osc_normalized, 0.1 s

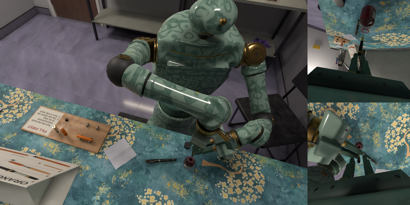R 523 -16 958, 0 0 -100, 85 -52 0, 24. L 523 -11 911, 11 -88 -47, 99 12 0, 8. Base. Camera 810 -183 1563, -62 1 -79, -2 100 3

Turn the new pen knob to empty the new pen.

[0.000, 0.000, 0.000, 0.000, 0.000, 0.000, 0.87, 0.000, 0.000, 0.000, 0.000, 0.000, 0.000, 0.89, 0.000, 0.000, 0.000]
